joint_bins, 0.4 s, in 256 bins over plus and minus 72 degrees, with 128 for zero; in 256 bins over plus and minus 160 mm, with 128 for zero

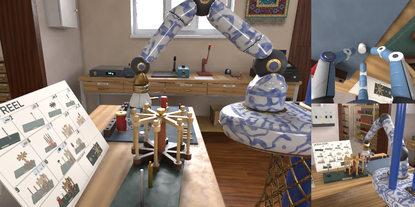R joints 9 44 15 99 -16 39 -76, 544 15 60, 1 0 -100, -1 100 0, 40, tips 0 -28 147, 25 14 147, -24 14 147. Torso joints 582. Base. Camera 425 841 405, 7 -96 -28, -100 -7 0

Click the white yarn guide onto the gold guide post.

127 133 126 128 126 122 129 73 128 128 128 128 128 128 128 128 128 128 128 128 128
